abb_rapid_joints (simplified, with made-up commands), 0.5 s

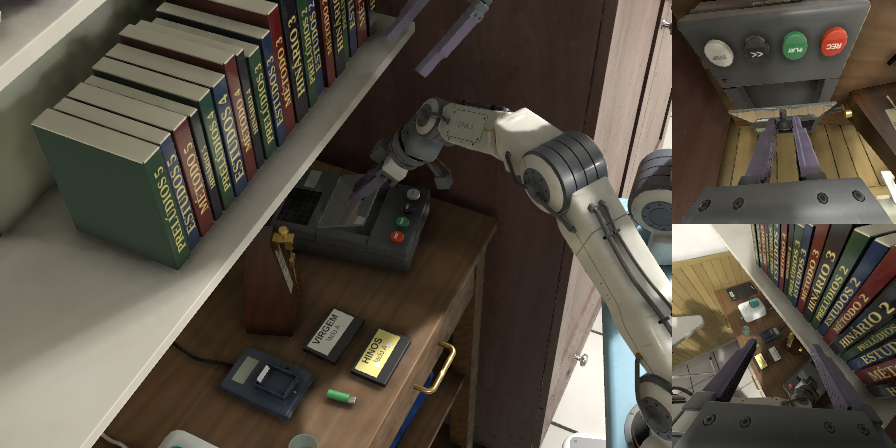R joints 14 -10 84 37 72 131, 672 -139 506, 63 44 -64, 57 -82 0, 80. L joints -50 50 68 -40 39 68, 783 -254 104, 61 -9 -79, 15 99 0, 22. Torso joints 718. Camera 545 859 1257, 17 -66 -74, -98 -17 -8
T_ROB_R: MoveAbsJ [14.1,-10.1,84.1,37.4,72.3,130.6], v10, fine, tool0;
T_ROB_R: g_MoveTo 80.0;
T_ROB_L: MoveAbsJ [-49.5,49.9,68.3,-40.1,38.7,67.6], v10, fine, tool0;
T_ROB_L: g_MoveTo 22.0;
Set_torso [717.6];

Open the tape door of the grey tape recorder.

T_ROB_L: MoveAbsJ [-48.1,52.0,59.7,-35.3,43.0,60.3], v80, fine, tool0;
T_ROB_L: g_MoveTo 18.0;
